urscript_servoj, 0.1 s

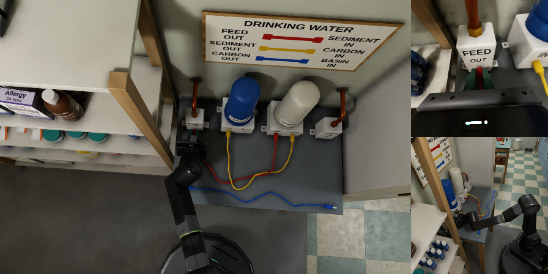R joints -46 26 80 -36 29 46, 591 391 49, 71 33 -63, 42 -91 0, 14. Torso joints 175. Base. Camera 339 200 1295, 20 11 -97, 48 -87 0
servoj([-0.8106, 0.4561, 1.4039, -0.6282, 0.5052, 0.8062])
rq_move(222)
set_torso([0.175])
set_base([0.000, 0.000, 0.0000])

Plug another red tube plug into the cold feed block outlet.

servoj([-0.8047, 0.4810, 1.3672, -0.6159, 0.5100, 0.7897])
rq_move(255)
set_base([0.000, 0.000, -0.0003])
